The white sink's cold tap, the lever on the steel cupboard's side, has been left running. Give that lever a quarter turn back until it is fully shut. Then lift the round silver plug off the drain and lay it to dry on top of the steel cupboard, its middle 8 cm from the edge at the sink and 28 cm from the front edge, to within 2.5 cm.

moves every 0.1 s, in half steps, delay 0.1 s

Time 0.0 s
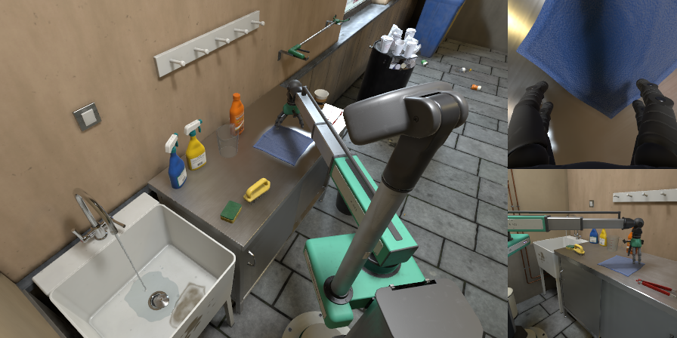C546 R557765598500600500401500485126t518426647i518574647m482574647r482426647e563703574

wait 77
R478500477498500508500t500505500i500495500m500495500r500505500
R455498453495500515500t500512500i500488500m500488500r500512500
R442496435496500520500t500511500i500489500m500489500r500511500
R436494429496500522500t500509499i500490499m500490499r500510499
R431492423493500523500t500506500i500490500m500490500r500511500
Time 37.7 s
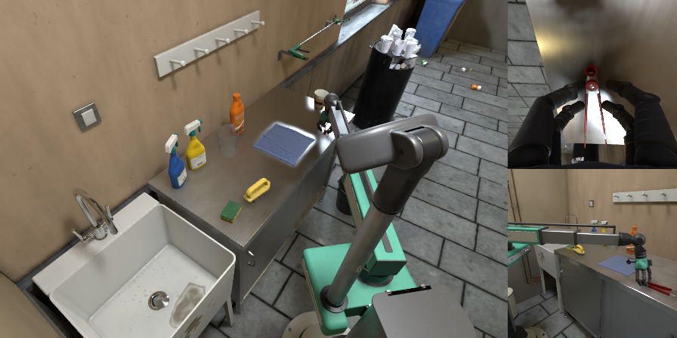C546 R616778608514596524413500549029t518483647i518528647m482522647r482479647e607719568

Ri500499500
Rt501512495i500484496m500484495r500516494
Rt501521489i500469488m500469486r500531485
R497500503502500501500t501528483i500461480m500458476r500538477
R497498503t500525486i500470485m500461478r500532481
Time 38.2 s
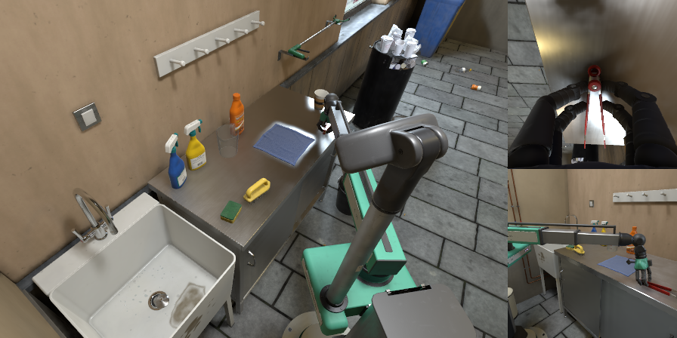C546 R616778608514596524412500548010t518491644i518517643m482515645r482490643e607719568

Rt500520489i500474488m500471485r500524487
Rt500515493i500482493m500479490r500517492
hold
hold
R500492500e499494498
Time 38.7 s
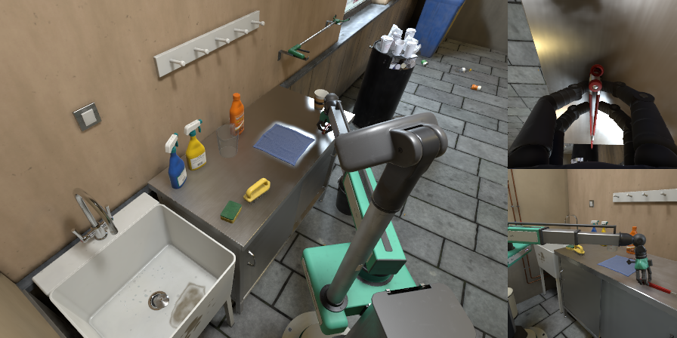C546 R616778608513596524413500548010t519491644i518517643m482514644r482490644e607719568

R500478500e499480498
R500464500e499466498
R500452500e497460495
R500442500t499518490i500478490m500475488r500522489e497456491
R501442498t499521488i500474487m500472485r500525486e497456491
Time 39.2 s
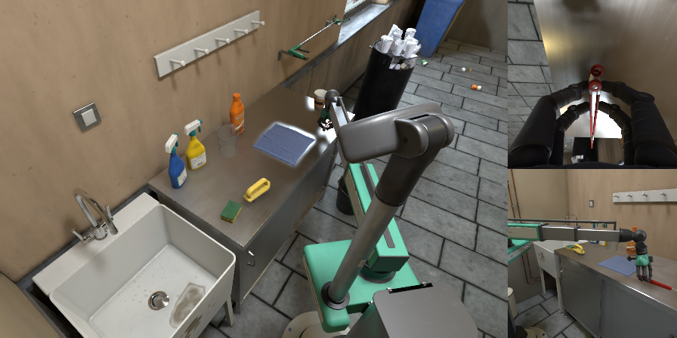C546 R616770608514596525413500548010t519491644i518517643m482514644r482490644e607710568

R501444498t500522487i500472486m500470483r500526484e497458495
R500444500t500523487i500471485m500468482r500527484e499458498
R500444500e499458498
R500444500e499458498
R500446500e499458498
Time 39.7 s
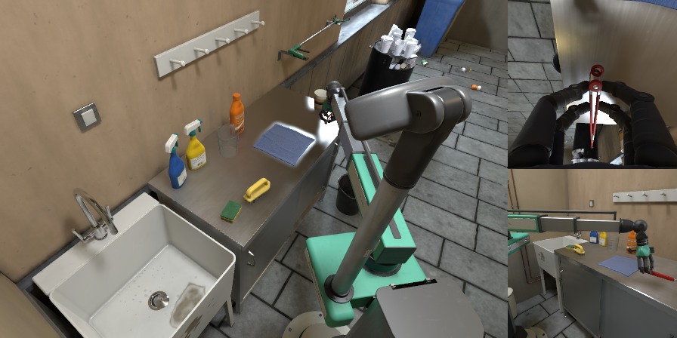C546 R616757608514596526413500548009t518492644i518517643m482514645r482490643e607697568

R500446500e499458498
R500452500e500458500
R500466500e501466502
R500484500500500500500
hold
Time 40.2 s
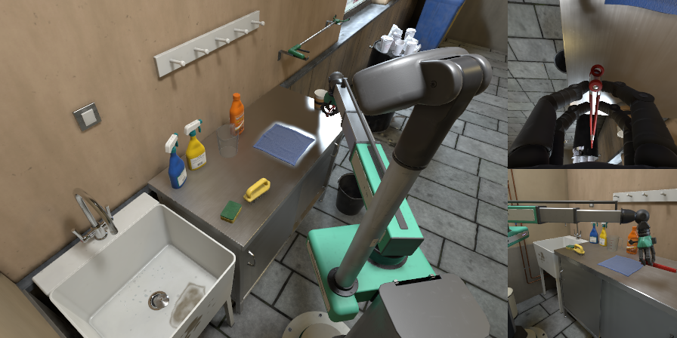C546 R616747608513596524413500548009t518492644i518517643m482514645r482490643e607687568

hold
R479500481
R456500460502498499500
R438498442i501470484m501468481r501527484
R430498435501498498500
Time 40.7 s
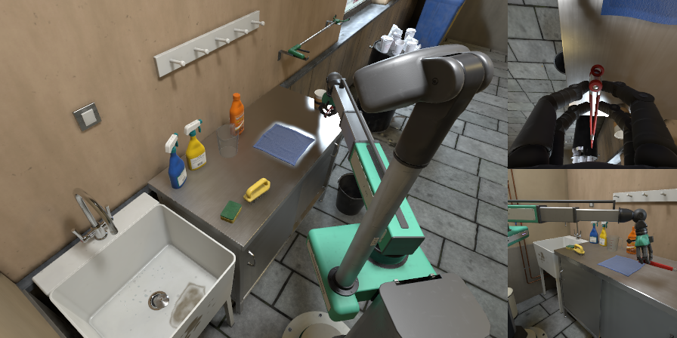C546 R609747603514596525412500548009t518492644i518517643m482514645r482490643e600688560

R422498431500498500500
R419498428
R421500428502498501500
R422500431500496500500
R421500430500496500500
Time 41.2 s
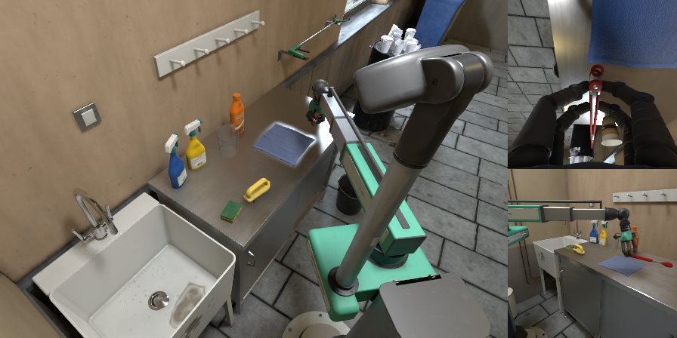C546 R587747583513596526411500546009t518492644i518517643m482514645r482490643e581688541

R421500428
R421498428502498499500
R421500428
R421500428500498500500
R423500429
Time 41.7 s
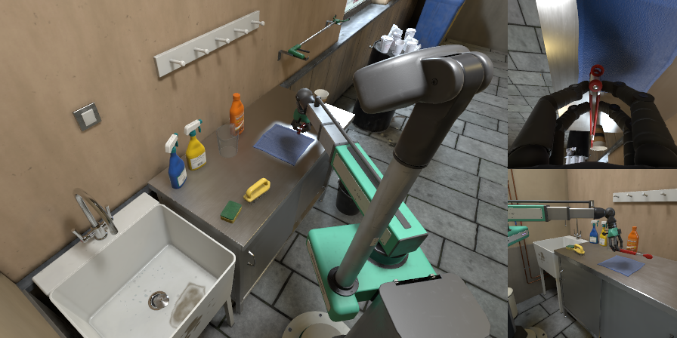C546 R565747563514595527410500544009t518492644i518517643m482514645r482490643e562688521

R423500429500496500500
R422500427
R422500427i501470484m501468482r501527485
R424500427499498502500
R426500428
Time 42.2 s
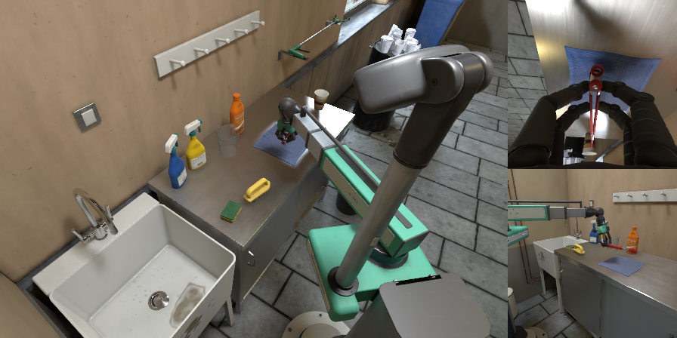C546 R544746543513595527409500542009t518492644i518517643m482514645r482490644e545688502

R426500426
R424500425500498500500i501470484m501468481r501527484
R424500425t499522487i501470484m501468481r501527484
R427500424498498501500i501470484m501468482r501527485
R427502424i501470484m501468482r501527485
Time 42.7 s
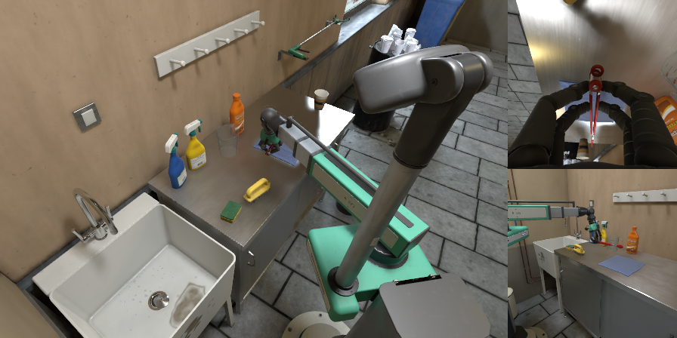C546 R523747522512596527409500541009t518492644i518517643m482514645r482490644e528688484

R427502424i501470484m501468482r501526485
R427502422498500501500i501470484m501468481r501526484
R429500423i501470483m501468481r501526484
R431500423498498501500i501470483m501468481r501526484
R430502421498498501500i501470484m501468481r501526484
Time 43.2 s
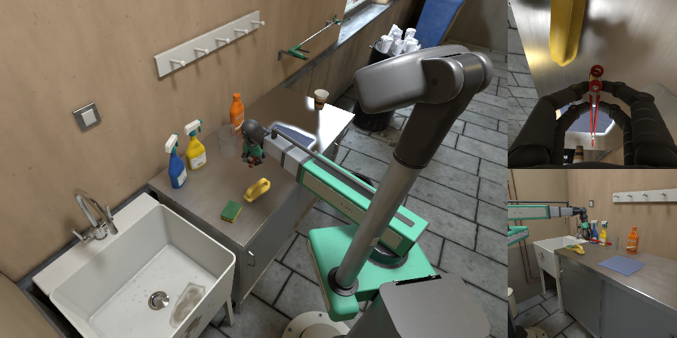C546 R502747501511596525408500540009t518492644i518516643m482514645r482490644e512688466

R430502421498500501500i501470484m501468481r501526484
R432502421498500501500i501470484m501468481r501526484
R432502421497500503500i501470484m501468481r501526485
R430502419497500503500i501470484m501468481r501526485
R432502419496498501500i501470484m501468481r501526485
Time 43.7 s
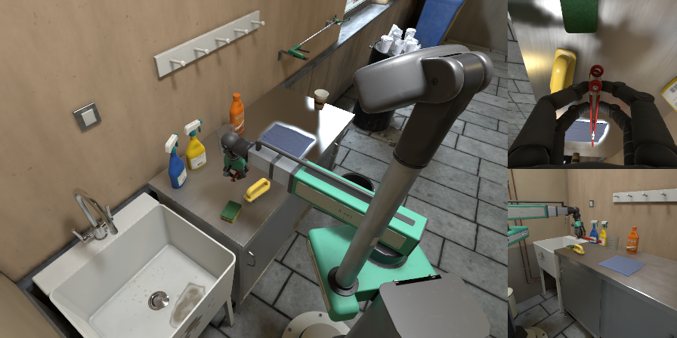C546 R483747478509597522408500540009t518492644i518516643m482514645r482490644e496688449

R432502419496498501500i501470484m501468481r501526484
R432502419495500503500i501470484m501468481r501526485
R432502419495500503500i501470484m501468481r501526485
R432504421493500502500i501470484m501468481r501526485
R432504421493500504500i501470484m501468481r501526485
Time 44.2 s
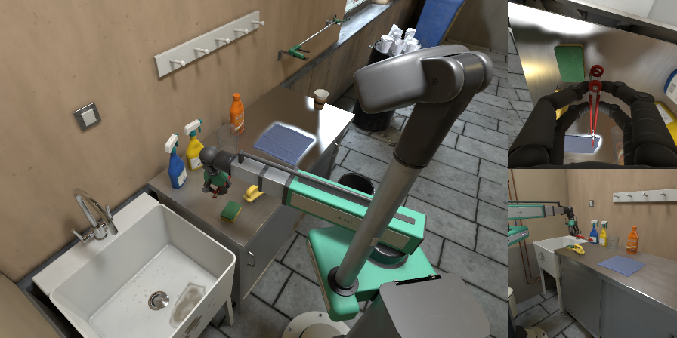C546 R464748456508598518408500539009t518492644i518516643m482514645r482490644e480688432

R432504421490498505500i501470484m501468481r501526485
R432502421488498505500i501470484m501468481r501526485
R432502421488498505500i501470484m501468481r501526485
R431502423486498506500i501470484m501468481r501526485
R431502423483498508500i501470484m501468481r501526485
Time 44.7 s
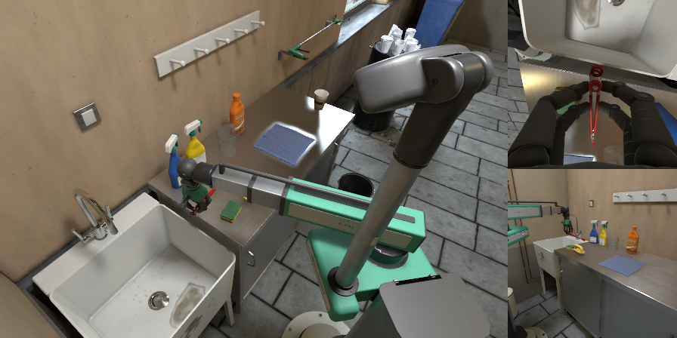C546 R445749433504600508407500538009t518492644i518516643m482514645r482490644e465688420

R429502424483496508500i501470484m501468481r501526485
R429500423481496509500i501470484m501468481r501526485
R431496425476496510500i501470484m501468481r501526485
R432492426472494510500i501470484m501468481r501526485
R434488428470494510500i501470484m501468481r501526485
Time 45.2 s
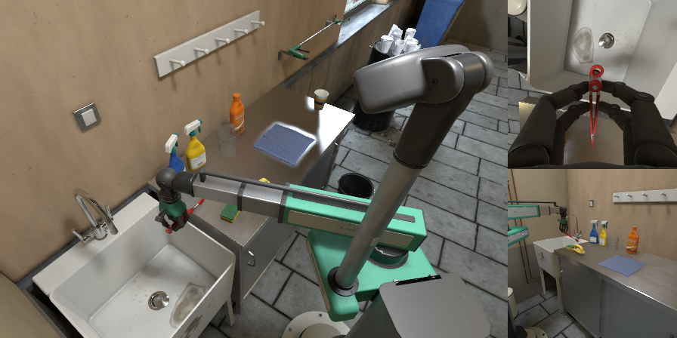C546 R425749411496599488406500534009t518492644i518516643m482514645r482490644e451688412

R437484431467494511500i501470484m501468481r501526485
R444478437467494511500i501470484m501468481r501526485
R450474443466492511500i501470484m501468481r501526485
R455468449466492511500i501470484m501468481r501526485
R457464454466494511500i501470484m501468481r501526485
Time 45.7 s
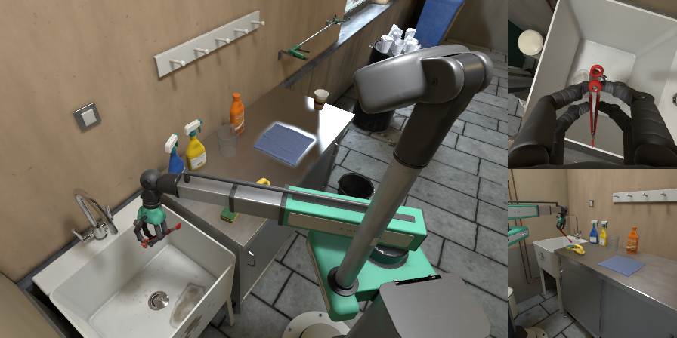C546 R409743392488590457404500528009t518492644i518516643m482514645r482490644e440688414

R461460455466494511500i501470484m501468481r501526485
R464456458466494509500i501470484m501468481r501526485
R469454464467494507500i501470483m501468481r501526485
R472452469469494507500i501470483m501468481r501526485
R474454474471494508500i501470483m501468481r501526485
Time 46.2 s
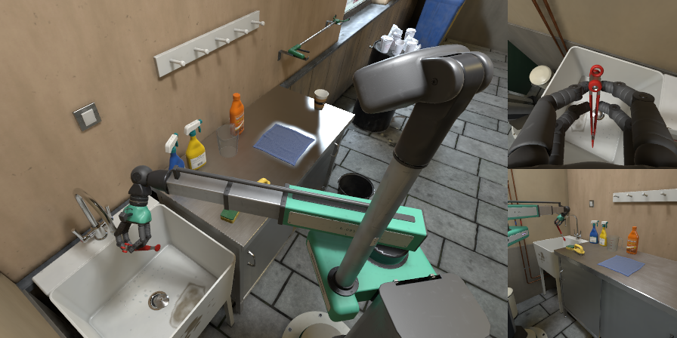C546 R398731380484570430402501522009t518492644i518516643m482514645r482490644e432688417

R481460480477496506500i501470483m501468481r501526485
R491478489487498502500i501470483m501468481r501526485
Ri501470483m501468481r501526485
Ri501470483m501468481r501526485
Ri501470483m501468481r501526485
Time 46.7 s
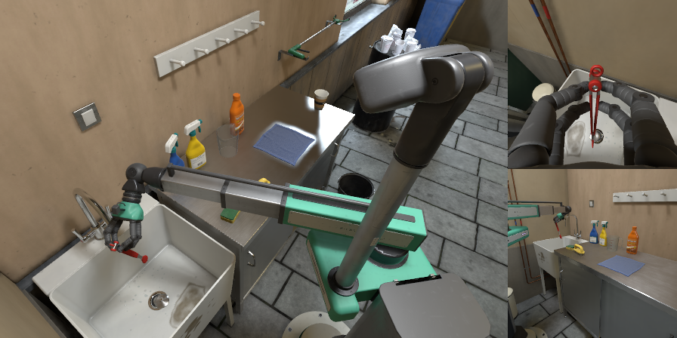C546 R395724376484559420402500520009t518492644i518516643m482514645r482490644e429688419

Ri501470483m501468481r501526485
R500504500i501470483m501468481r501526485
R500512500i501470483m501468481r501526485e499512502
R500520500i501470483m501468481r501526485e499522502
R499528502i501470483m501468481r501526485e499528502
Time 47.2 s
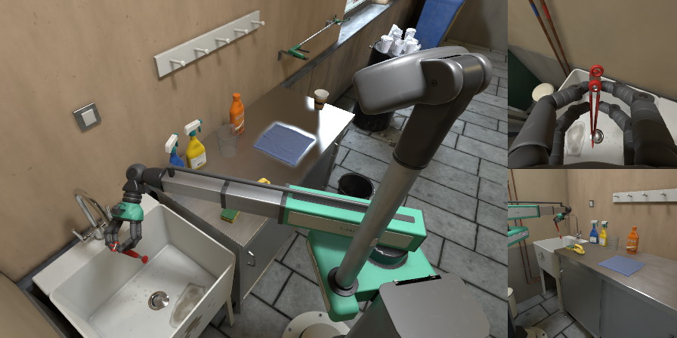C546 R395725376484559420402500520009t518492644i518516643m482514645r482490644e429690419

R499534502i501470483m501468481r501526485e499536502
R500542500e498538499
R500550500e499542498
R500556500e499544496
R500552500e499542498
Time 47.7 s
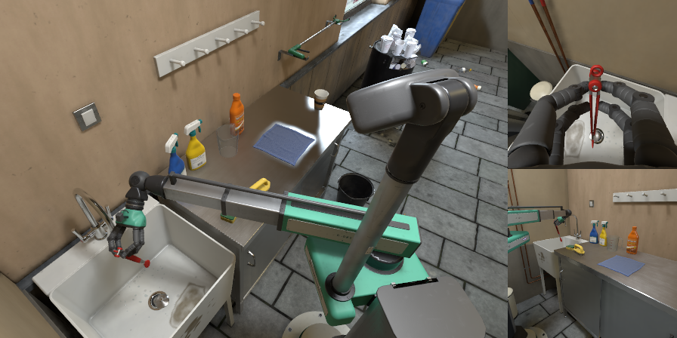C546 R395736376484559421402500520009t518492644i518516643m482514645r482490644e429701419

R500550500e501542498
R500550500e501542498
R500550500e500542500
R500548500e500542500
R500548500e500542500
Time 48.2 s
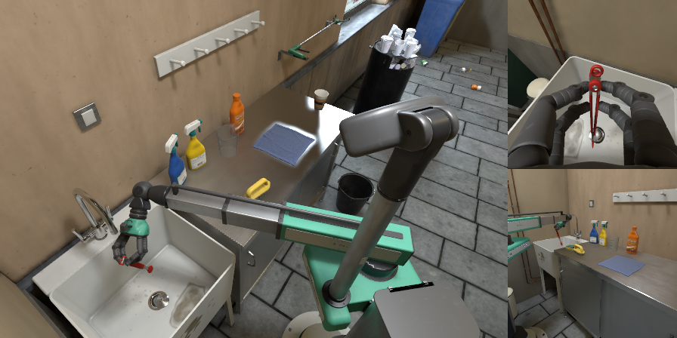C546 R395749376484560421402500520009t518492644i518516643m482514645r482490644e429714418

R500548500e500542500
R500548500e500542500
R502548501e500542500
R502550501e500542500
R500550500e500542500
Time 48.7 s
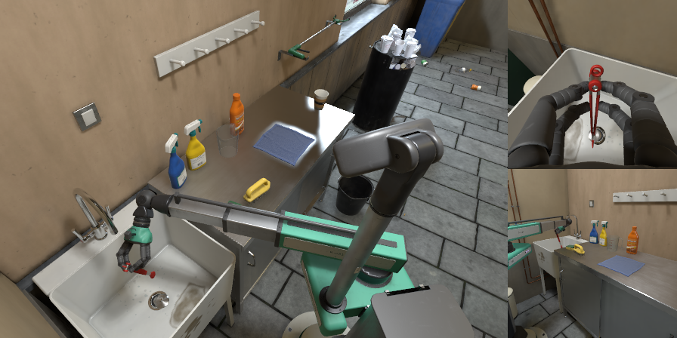C546 R395762376484560421402500520009t518492644i518516643m482514645r482490644e429726418

R500548500e498542499
R500548500e500542500
R500548500e500542500
R500548500e500542500
R500550500e500542500
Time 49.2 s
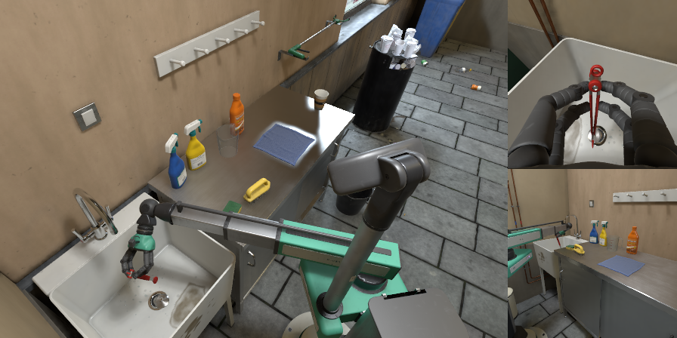C546 R395774376484560421402500520009t518492644i518516643m482514645r482490644e429739418

R500550500e498542499
R500548500e500542500
R499550502e500542500
R499548502e500542500
R500548500e500542500
